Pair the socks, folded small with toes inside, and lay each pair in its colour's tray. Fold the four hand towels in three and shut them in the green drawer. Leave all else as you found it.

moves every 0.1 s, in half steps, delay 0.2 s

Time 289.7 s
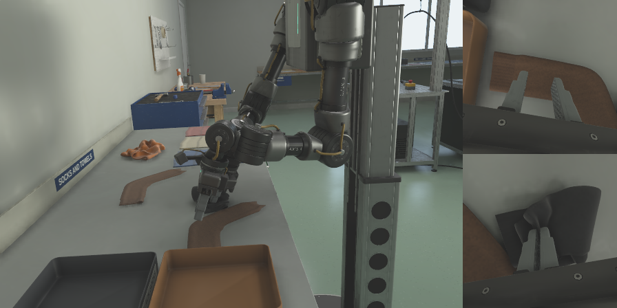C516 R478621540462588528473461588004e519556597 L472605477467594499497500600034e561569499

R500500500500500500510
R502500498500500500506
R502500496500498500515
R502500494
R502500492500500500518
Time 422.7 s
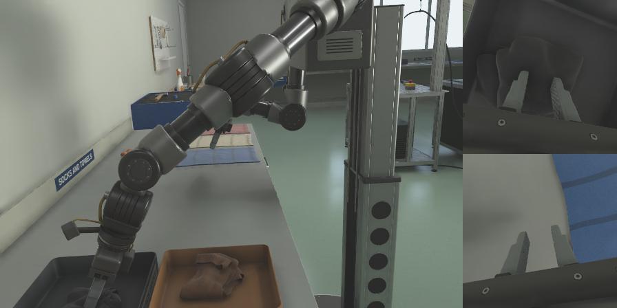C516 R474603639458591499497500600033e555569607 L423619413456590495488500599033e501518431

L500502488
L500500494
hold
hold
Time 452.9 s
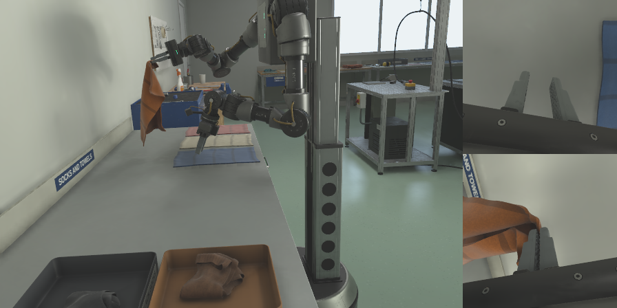C516 R410513692407526475475403494003e484526774 L463600614463593506516500599030e554569586

hold
hold
hold
hold
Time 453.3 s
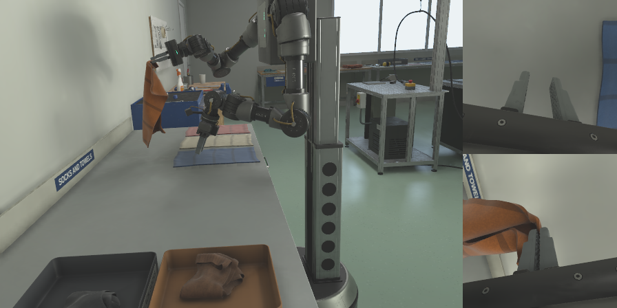C516 R410513692407526475475403494003e484526774 L463600614463593506516500599030e554569586

hold
B500500504
B500500515
B500500529
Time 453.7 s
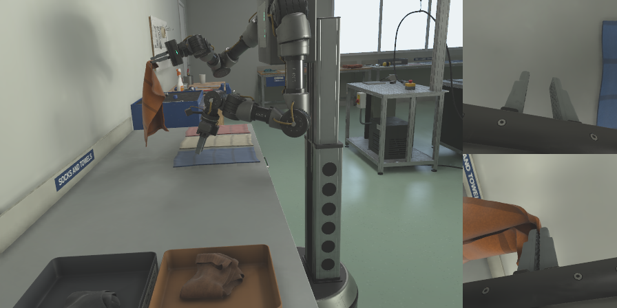C516 R410513692407526475475403494003e484526774 L463600614463593506516500599030e554569586

R498498496502498500500 B500500543
R499498492 L500500496 B500500555
B500500564
L503500496 B500500570
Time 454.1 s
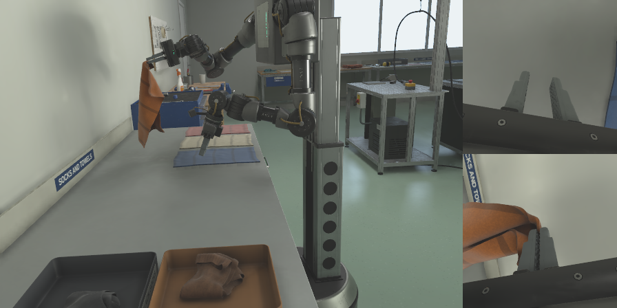C516 R408512680409526468475403492003e475526767 L466600606463593503508500600030e559569585

L502500498 B500500573
B500500574
B500500570
B500500564
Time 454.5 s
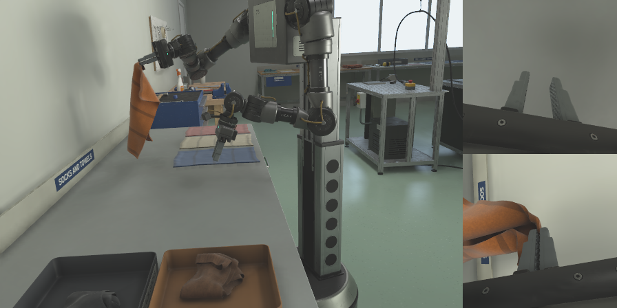C516 R408512642419526447478403486003e455525746 L482600584463593494485500599030e575569586

B500500556
B500500544
R501500503 B500500531
R500500504 L498498503 B500500517
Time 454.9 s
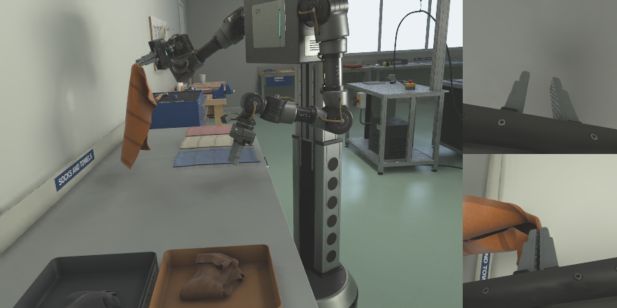C516 R413512613430526433481404482003e440525723 L497600570465593488467500594030e589569589

R498500506
hold
L499500502
hold
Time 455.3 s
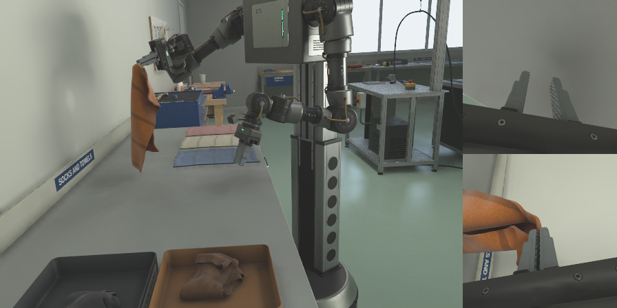C516 R415512607433526430482403481003e436525715 L501600567465593486463500593030e593569590

hold
hold
hold
hold
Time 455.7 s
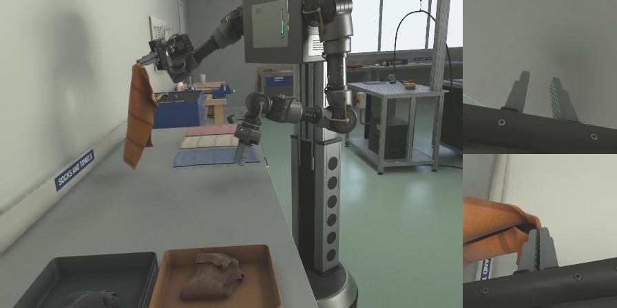C516 R415512607433526430482403481003e436525716 L500600567465593486463500593030e593569590

hold
hold
hold
hold
